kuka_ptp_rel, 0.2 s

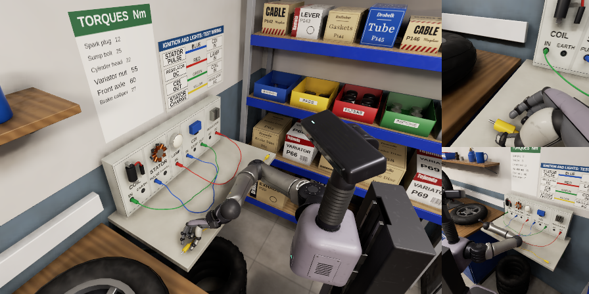R joints 78 43 102 129 -143 -73 122, 480 42 20, 22 63 -74, 94 -33 0, 15, tips 13 20 105, 13 58 106, 6 37 62, -8 34 55. Torso joints 658. Base. Camera 234 553 810, 20 -80 -56, -97 -25 1

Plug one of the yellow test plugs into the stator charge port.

PTP_REL {A1 -0.31, A2 -0.28, A3 -0.46, A4 -0.19, A5 -0.73, A6 -0.03, A7 0.46}
GRIP(6.8)
SET_thumb({thumb_x -0.1, thumb_y 5.9, thumb_z 0.0})
SET_index({index_x -0.7, index_y -5.3, index_z 0.0})
